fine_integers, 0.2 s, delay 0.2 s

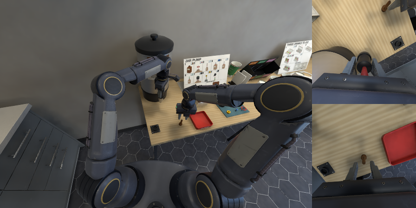R 432 -150 87, 0 0 -100, 0 -100 0, 35. L 566 -2 172, 0 0 -100, -93 36 0, 47. Base. Camera 51 4 671, 64 4 -77, 6 -100 0
43203,-15005,8730,31384,-25,-15,3514,56619,-224,17154,-17688,25908,-2,4733,0,0,0

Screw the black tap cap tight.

43191,-15015,8736,31386,-25,-15,3514,56654,-289,17094,-22497,21878,33,4733,-10,4,2
